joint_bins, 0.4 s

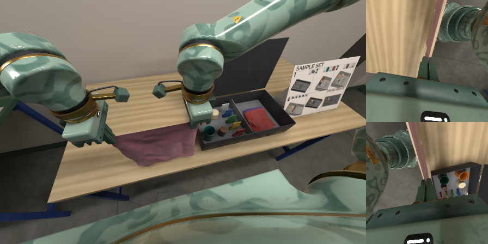R joints 129 28 -117 130 -93 77 -20, 322 -99 287, 0 0 -100, 100 -2 0, 2. L joints 114 42 -100 133 -109 99 -33, 326 144 293, 0 0 -100, -100 3 0, 2. Torso joints 378. Base. Head -14 55. Camera 122 -17 604, 56 -14 -82, -24 -97 0

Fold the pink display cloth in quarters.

121 126 121 112 124 126 115 0 123 125 122 111 123 124 116 1 128 128 128 128 128 128
